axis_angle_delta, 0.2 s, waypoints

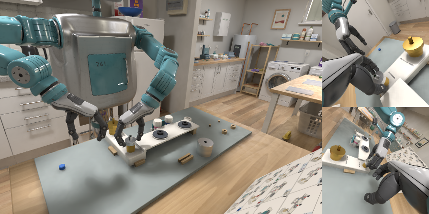R 433 -262 142, 1 1 -100, 64 76 1, 54, tips 15 12 124, 23 82 125, 7 82 125. L 475 -135 94, -1 -3 -100, 22 98 -3, 42, tips 16 -17 125, 24 -75 126, 6 -74 125. Base. Camera 898 -439 436, -63 67 -39, 71 70 5

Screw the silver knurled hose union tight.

right position: 0.0 0.1 0.0; rotation: -0.10 -0.47 0.87 0.2; gripper: 5.5; thumb: 0.0 0.0 0.0; index: 0.1 0.0 0.0; middle: 0.0 0.0 0.0
left position: -0.1 0.0 0.1; rotation: 0.43 -0.33 0.84 0.2; gripper: 4.4; thumb: -0.1 0.0 0.0; index: 0.0 -0.2 0.0; middle: 0.0 -0.2 0.0
base: 0.0 0.0 0.0
